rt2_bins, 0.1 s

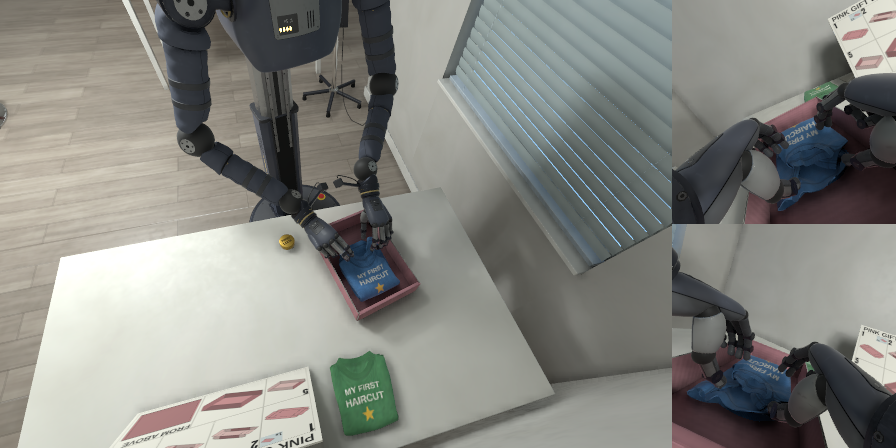R 514 -73 845, 57 35 -74, 80 -6 59, 46, tips 15 16 125, 23 77 125, 6 77 125, -10 40 66, -21 40 59. L 522 13 846, 34 -28 -90, -92 7 -38, 46, tips 15 -16 124, 21 -77 126, 4 -77 125, -12 -78 121, -28 -80 109. Base. Camera 840 -350 1677, -43 31 -85, 52 85 5

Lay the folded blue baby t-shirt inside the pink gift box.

0 127 128 129 128 128 128 133 128 128 128 128 128 128 128 128 128 128 128 128 128 128 128 127 128 129 128 128 128 132 128 128 128 128 128 128 128 128 128 128 128 128 128 128 128 128 128 128
